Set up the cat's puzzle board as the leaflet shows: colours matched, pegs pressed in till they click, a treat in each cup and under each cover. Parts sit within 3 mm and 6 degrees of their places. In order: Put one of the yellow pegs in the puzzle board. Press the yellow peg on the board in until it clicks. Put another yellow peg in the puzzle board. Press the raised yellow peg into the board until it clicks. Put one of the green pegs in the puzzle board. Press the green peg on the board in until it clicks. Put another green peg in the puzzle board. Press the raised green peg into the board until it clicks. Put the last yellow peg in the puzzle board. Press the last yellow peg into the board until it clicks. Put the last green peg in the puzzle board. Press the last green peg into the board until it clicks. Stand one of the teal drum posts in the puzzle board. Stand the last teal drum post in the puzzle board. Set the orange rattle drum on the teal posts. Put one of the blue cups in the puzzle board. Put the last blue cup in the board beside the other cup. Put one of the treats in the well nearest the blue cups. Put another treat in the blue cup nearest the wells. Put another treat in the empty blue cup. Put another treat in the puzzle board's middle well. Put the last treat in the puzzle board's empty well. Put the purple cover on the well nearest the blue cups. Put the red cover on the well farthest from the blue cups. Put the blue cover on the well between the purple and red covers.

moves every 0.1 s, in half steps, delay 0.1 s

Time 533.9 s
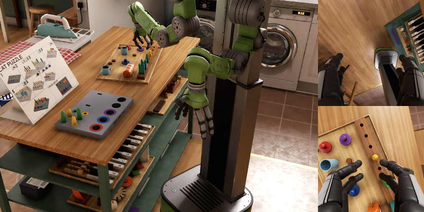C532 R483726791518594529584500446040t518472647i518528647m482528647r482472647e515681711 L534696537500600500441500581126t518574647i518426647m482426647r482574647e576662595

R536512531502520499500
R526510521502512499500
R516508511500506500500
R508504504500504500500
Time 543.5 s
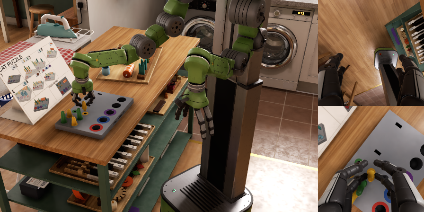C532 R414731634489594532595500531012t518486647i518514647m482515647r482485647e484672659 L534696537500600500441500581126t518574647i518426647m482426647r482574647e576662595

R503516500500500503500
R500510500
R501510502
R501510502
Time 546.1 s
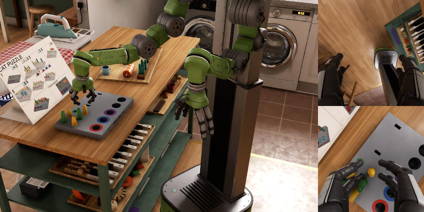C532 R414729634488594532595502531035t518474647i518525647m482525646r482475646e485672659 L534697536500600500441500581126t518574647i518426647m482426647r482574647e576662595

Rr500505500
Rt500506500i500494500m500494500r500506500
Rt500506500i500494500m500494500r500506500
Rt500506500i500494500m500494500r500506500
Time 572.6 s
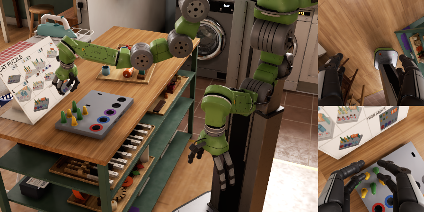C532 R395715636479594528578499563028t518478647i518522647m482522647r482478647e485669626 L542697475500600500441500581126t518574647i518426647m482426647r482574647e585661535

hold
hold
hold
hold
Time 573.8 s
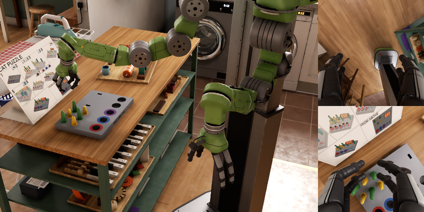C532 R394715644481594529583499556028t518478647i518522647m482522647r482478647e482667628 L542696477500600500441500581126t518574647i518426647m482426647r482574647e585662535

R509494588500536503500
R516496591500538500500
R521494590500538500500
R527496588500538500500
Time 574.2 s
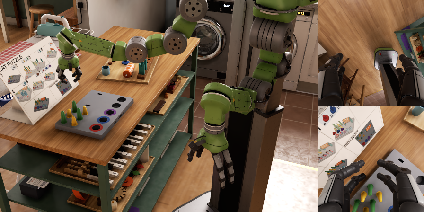C532 R396714662489594532594500533028t518478647i518522647m482522647r482478647e479665635 L542696477500600500441500581126t518574647i518426647m482426647r482574647e585662535

R531496587501538502500
R536496583501538502500
R542496581500538500500
R545498579500538500500
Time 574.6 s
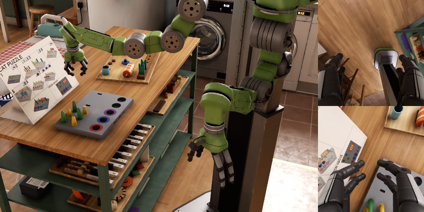C532 R402714680498594534600501505028t518478647i518522647m482522647r482478647e479663643 L542696477500600500441500581126t518574647i518426647m482426647r482574647e585662535

R548498577502538499500
R553498573502538499500
R556496570500538500500
R558498566500538500500
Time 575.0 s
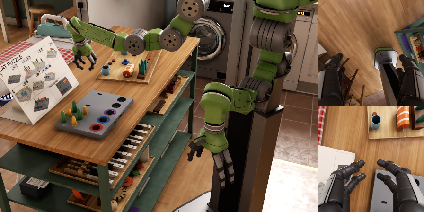C532 R412714696507594533597500478028t518478647i518522647m482522647r482478647e480663650 L542696477500600500441500581126t518574647i518426647m482426647r482574647e585662535

R560498565500536500500
R562498561500538500500
R565498559500538500500
R567500555502538499500
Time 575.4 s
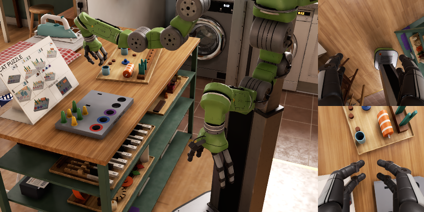C532 R424714710516594530588500452028t518478647i518522647m482522647r482478647e483663657 L542696477500600500441500581126t518574647i518426647m482426647r482574647e584662535

R567500552502538499500
R569500551500538500500
R569500548500538500500
R569502545500538500500
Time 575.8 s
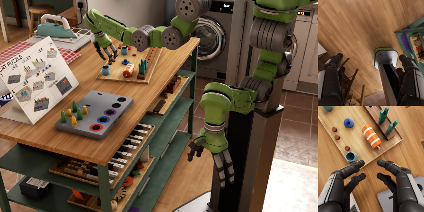C532 R438714721523594524571501430028t518478647i518522647m482522647r482478647e487663663 L542696477500600500441500581126t518574647i518426647m482426647r482574647e584662535

R568502544500538500500
R567502542500536500500
R567502539499536498500
R568504536499538498500
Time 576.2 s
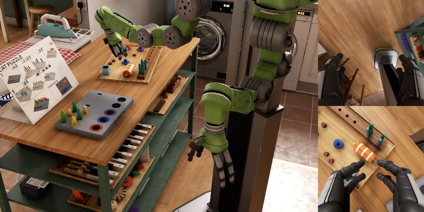C532 R452715730529594517549501413028t518478647i518522647m482522647r482478647e492663669 L542696477500600500441500581126t518574647i518426647m482426647r482574647e584662535

R568504536500538500500
R567504535502538499500
R565504533502538499500
R565508533500538500500
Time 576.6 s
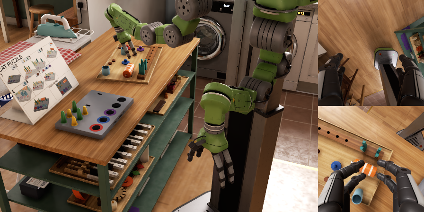C532 R466716738533594508523500403028t518478647i518522647m482522647r482478647e497663675 L542696477500600500441500581126t518574647i518426647m482426647r482574647e584662534

R563512533499536498500
R556512530499534498500
R549514525500530500500
R540516520500524500500
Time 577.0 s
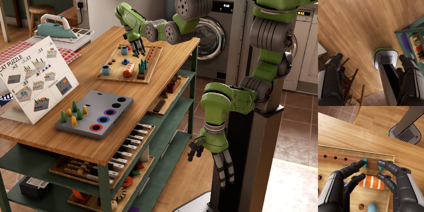C532 R480719745534594497494500400028t518478647i518522647m482522647r482478647e502662683 L542696477500600500441500581126t518574647i518426647m482426647r482574647e584662534

R531518514500518500500
R519516508500510500500
R511514504501504502500
R506508501
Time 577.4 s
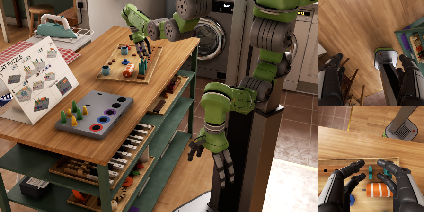C532 R485723748534594493483499402028t518478647i518522647m482522647r482478647e504662686 L542696477500600500441500581126t518574647i518426647m482426647r482574647e584662534

hold
hold
hold
hold
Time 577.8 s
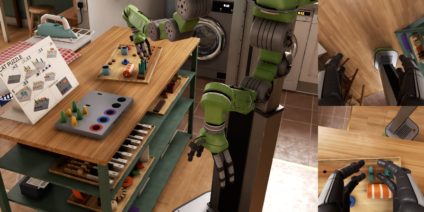C532 R485724748533594494482500402028t518478647i518522647m482522647r482478647e504663686 L542696477500600500441500581126t518574647i518426647m482426647r482574647e584662534

hold
R503498498
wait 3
R499510498t500505500i500495500m500495500r500505500
R499524498
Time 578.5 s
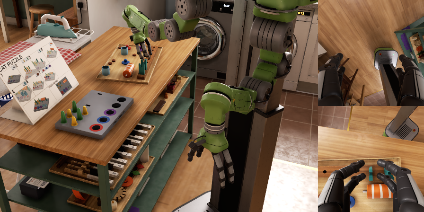C532 R485724748533594494482500402028t518478647i518522647m482522647r482478647e504663686 L542696477500600500441500581126t518574647i518426647m482426647r482574647e584662534

R500536500502500499500t500505500i500495500m500495500r500505500
R500540500t500505500i500495500m500494500r500506500
R502536499t500505500i500495500m500494500r500505500
R504526499t500505500i500495500m500494500r500506500
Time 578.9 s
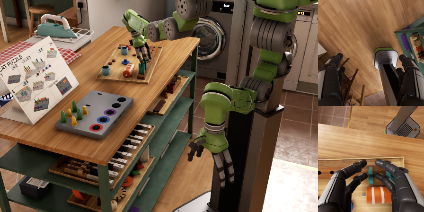C532 R485731748534594494482500402017t518484647i518517647m482516647r482484647e503664686 L542696477500600500441500581126t518574647i518426647m482426647r482574647e584662534

R504512499t500505500i500495500m500494500r500506500
R502502499t500505500i500495500m500494500r500506500
Rt500505500i500495500m500499500r500501500
Rt500505500i500494500r500500499
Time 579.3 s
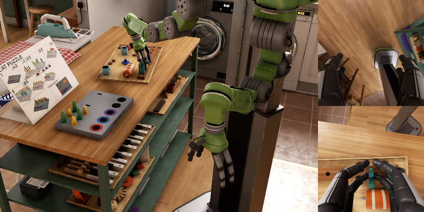C532 R485735748534594494482500402005t518490647i518511647m482511648r482488648e503665686 L542696477500600500441500581126t518574647i518426647m482426647r482574647e584662534

Rt500504500i500494500m500500499
Rt500503498i500494497m500490496r500510496
Rt500513493i500481489m500476489r500525489
Rt500508495i500489493m500484493r500517493
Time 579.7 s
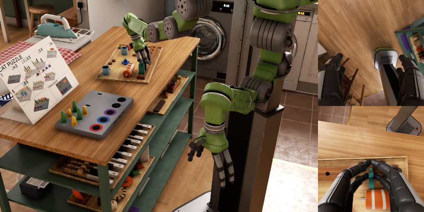C532 R485735748534594494482500402000t518494647i518507647m482511647r482488647e503665686 L542696477500600500441500581126t518574647i518426647m482426647r482574647e584662534

R504494499t500501499i500498499m500492498r500508498
R504488499
R502480499i500498499m500492497
R502474499r500508497
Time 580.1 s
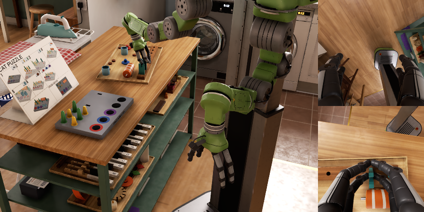C532 R485734748534594494482500402000t518494646i518507646m482511648r482489648e504665686 L542696477500600500441500581126t518574647i518426647m482426647r482574647e584662534

R502468499
R503468498
R502480499
R503492498
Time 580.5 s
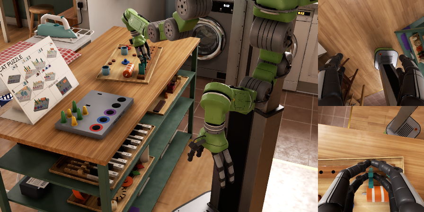C532 R485728748534594495482501402000t518494646i518507646m482511648r482489648e504664685 L542696477500600500441500581126t518574647i518426647m482426647r482574647e584662534

Rt500502499i500497499
R503498500
hold
hold
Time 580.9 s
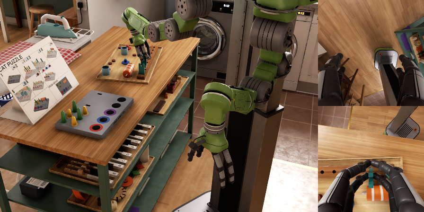C532 R485727748534594494482500402000t518494646i518507646m482511648r482489648e504664686 L542696477500600500441500581126t518574647i518426647m482426647r482574647e584662534

R500478497500496500500
R496458495500490500500
R492450493500482500500
R488456491500474500500
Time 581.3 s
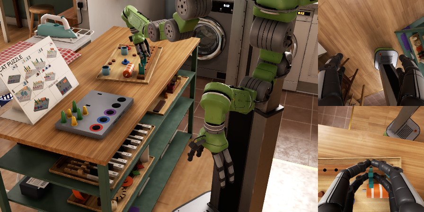C532 R484723748534594496486501401000t518494646i518507646m482511647r482489648e504663685 L542696477500600500441500581126t518574647i518426647m482426647r482574647e584662534

R483464491500466500500
R477472490499462498500
R476478488499460498500
R476482488500460500500
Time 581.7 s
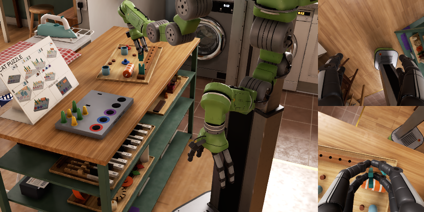C532 R480715746534594504509501400000t518494646i518507646m482511647r482489648e503662681 L542696477500600500441500581126t518574647i518426647m482426647r482574647e584662534

R476486488498462501500
R473488488498462501500
R473490488500460500500
R472494483500460500500
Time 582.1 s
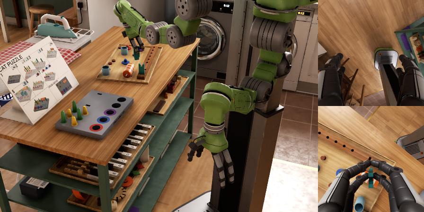C532 R474712744532594513537500407000t518494646i518507646m482511647r482489648e502663676 L542696477500600500441500581126t518574647i518426647m482426647r482574647e584662534

R472494483500462500500
R471494482500462500500
R471496482500460500500
R470498480500460500500
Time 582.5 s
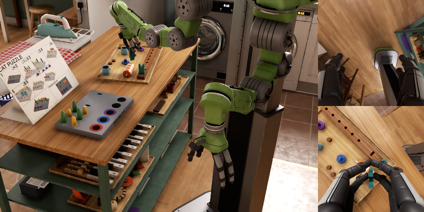C532 R468711741527594521562500421000t518494646i518507646m482511647r482489648e501665671 L542696477500600500441500581126t518574647i518426647m482426647r482574647e584662534

R469498479500462500500
R467496477501462502500
R469498476500460500500
R469500473498460501500
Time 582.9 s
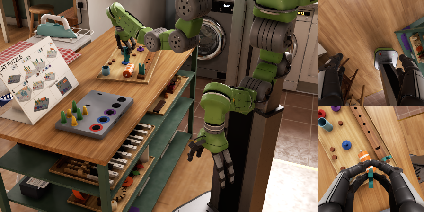C532 R460711737520594528582500442000t518494646i518507646m482511647r482489648e501668666 L542696477500600500441500581126t518574647i518426647m482426647r482574647e584662534

R468500471498462501500
R469502469500462500500
R469502469501460502500
R469502466501460502500
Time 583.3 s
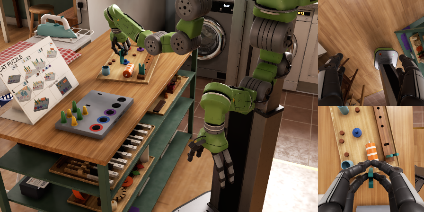C532 R453712731511594532595499468000t518494646i518507646m482511647r482489648e502670661 L542696477500600500441500581126t518574647i518426647m482426647r482574647e584662534

R471502465498460501500
R471502462498460501500
R471502462500462500500
R471504459500462500500
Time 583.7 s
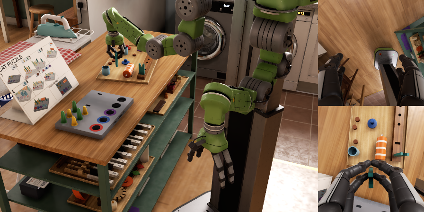C532 R445712724501594534600500497000t518494646i518507646m482511647r482489648e503672657 L542696477500600500441500581126t518574647i518426647m482426647r482574647e584662535

R470504457498460501500
R473506455498460501500
R476506455501462502500
R477506453501462502500
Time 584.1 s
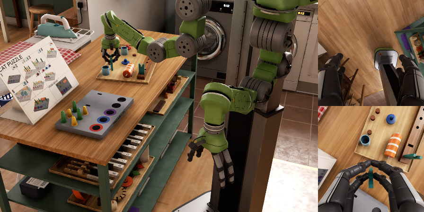C532 R437714714490594533596500529000t518494646i518507646m482511647r482489648e506675651 L542696477500600500441500581126t518574647i518426647m482426647r482574647e584662535

R475506451498460501500
R477506450498460501500
R480510450500462500500
R480510447500460500500
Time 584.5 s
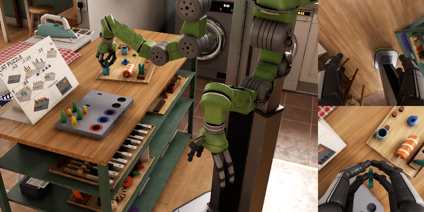C532 R432715705482594529586500552000t518494646i518507646m482511647r482489648e507676648 L542696477500600500441500581126t518574647i518426647m482426647r482574647e584662535

R480512447498460501500
R482512446498460501500
R483514445500460500500
R486514445500462500500
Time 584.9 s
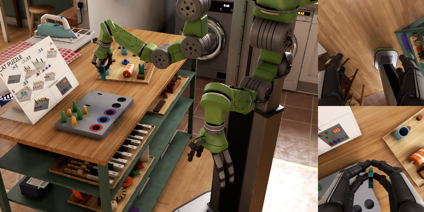C532 R427718693475594523567500574000t518494646i518507646m482511647r482489648e509678644 L542696477500600500441500581126t518574647i518426647m482426647r482574647e584662535

R490518450498466501500
R490518457498470501500
R493520465498474501500
R497520472500480500500
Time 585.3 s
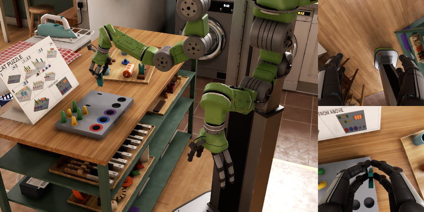C532 R424722683470594516546500589000t518494646i518507646m482511647r482489648e511680642 L542696477500600500441500581126t518574647i518426647m482426647r482574647e584662535

R500520483500488500500
R498516491498494501500
R500508497
hold
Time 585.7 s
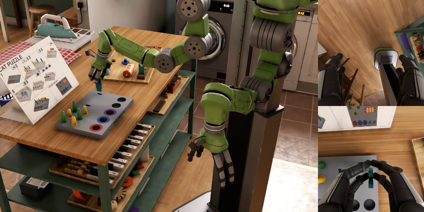C532 R423726678469594512537500593000t518494646i518507646m482511647r482489648e512681641 L542696477500600500441500581126t518574647i518426647m482426647r482574647e584662535

hold
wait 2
R503506498501498502500
R503514498
R503514498
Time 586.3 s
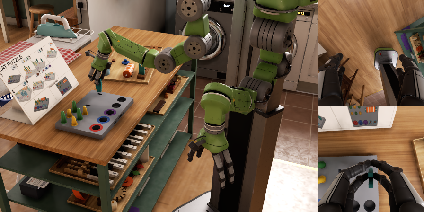C532 R423727678468594512536500593000t518494646i518507646m482511647r482489648e513681640 L542696477500600500441500581126t518574647i518426647m482426647r482574647e584662535

R503508500
R503508500
R503508500
R502508499
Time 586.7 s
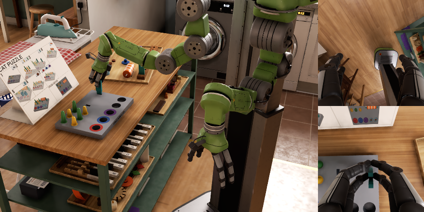C532 R423730678468594512536500593000t518494646i518507646m482511647r482489648e513682640 L542696477500600500441500581126t518574647i518426647m482426647r482574647e584662535

R502506499
hold
R503500500
hold
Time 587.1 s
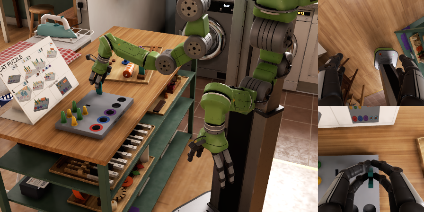C532 R423732678468594512536500593000t518494646i518507646m482511647r482489648e513683640 L542696477500600500441500581126t518574647i518426647m482426647r482574647e584662535

hold
R503502500
R503506500
R503508500
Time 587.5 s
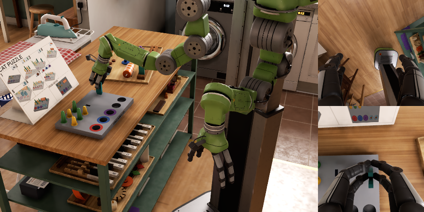C532 R423733678468594512536500593000t518494646i518507646m482511647r482489648e514683640 L542696477500600500441500581126t518574647i518426647m482426647r482574647e584662535

R501508502
R501506502
R503504500
hold
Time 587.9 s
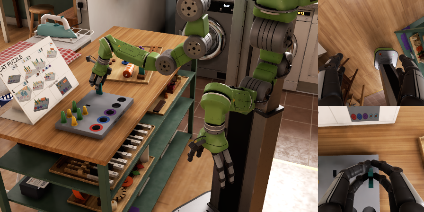C532 R423734678468594512536500593000t518494646i518507646m482511647r482489648e513683640 L542696477500600500441500581126t518574647i518426647m482426647r482574647e584662535

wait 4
Rt500498500i500501499m500497498r500503498
Rt500490501i500509500m500505499r500495499
Rt500485501i500514501m500510499r500490499
Ri500514501m500511499r500489499
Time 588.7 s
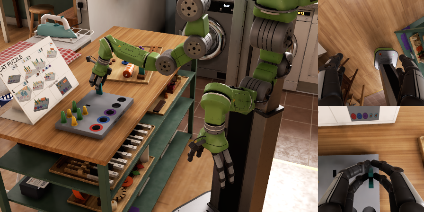C532 R423734678468594512536500593001t518491646i518508645m482512647r482488647e514683640 L542696477500600500441500581126t518574647i518426647m482426647r482574647e584662535

Rm500508500r500492500
Ri500504500
hold
hold
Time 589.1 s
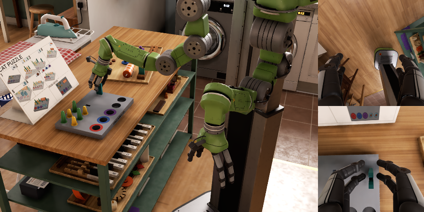C532 R423734678468594512536500593027t518478647i518522647m482522646r482478646e514683640 L542696477500600500441500581126t518574647i518426647m482426647r482574647e584662535

R502496499
hold
R501496502
hold
R503496500
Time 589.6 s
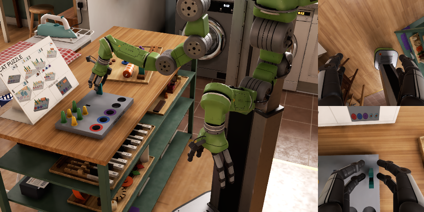C532 R423734678468594512536500593027t518478647i518522647m482522646r482478646e514683640 L542696477500600500441500581126t518574647i518426647m482426647r482574647e584662535

R503494500
R503486500
R503476500
R502456499
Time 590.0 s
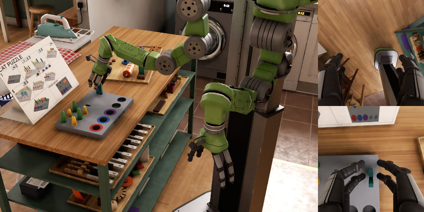C532 R423732678468594512536500593027t518478647i518522647m482522646r482478646e514683640 L542696477500600500441500581126t518574647i518426647m482426647r482574647e584662535

R500436503
R492434519500508500500
R483442538499520498500
R475456557499530498500
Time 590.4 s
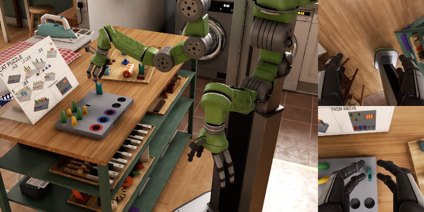C532 R421719682468594514542500591027t518478647i518522647m482522646r482478646e509678642 L542696476500600500441500581126t518574647i518426647m482426647r482574647e584662535

R472468569499536498500
R476480574499538498500
R482484572502538499500
R489488571502538499500
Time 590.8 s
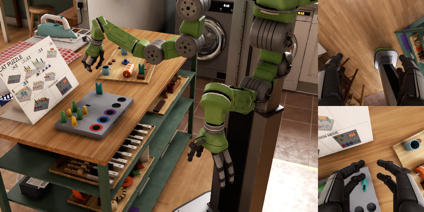C532 R416715695474594520562500579028t518478647i518522647m482522646r482478646e501674648 L542696477500600500441500581126t518574647i518426647m482426647r482574647e584662535

R494488568500538500500
R498490564500538500500
R503490563503538500500
R508492560503538500500
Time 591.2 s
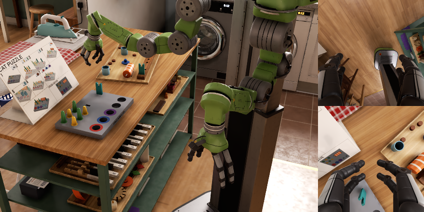C532 R415713709481595526581500559028t518478647i518522647m482522646r482478646e493669655 L542696477500600500441500581126t518574647i518426647m482426647r482574647e584662535

R512494559502538499500
R517496555502538499500
R520496553502540499500
R523498550500538500500
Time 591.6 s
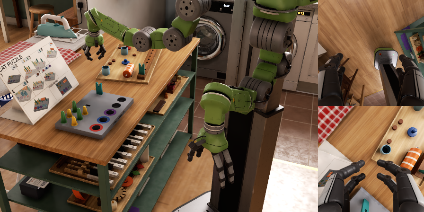C532 R417712722490595531594499534028t518478647i518522647m482522646r482478646e488664661 L542696477500600500441500581126t518574647i518426647m482426647r482574647e584662535

R525496549501538502500
R529498545503538500500
R531498541502538499500
R535498539500538500500
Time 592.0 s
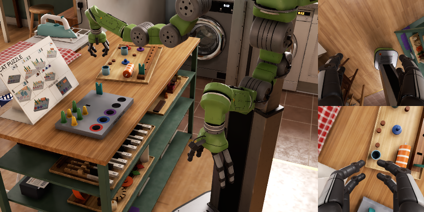C532 R423712733501594533600498502028t518478647i518522647m482522646r482478646e485659667 L542696477500600500441500581126t518574647i518426647m482426647r482574647e584662535

R538498537500538500500
R540498533502538499500
R540500530502538499500
R541500527502538499500
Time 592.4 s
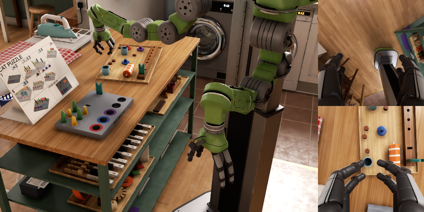C532 R430713740509594532598498478028t518478647i518522647m482522646r482478646e485657671 L542696477500600500441500581126t518574647i518426647m482426647r482574647e584662535

R544500525500538500500
R546500521500538500500
R546502518502538499500
R548502514502540499500
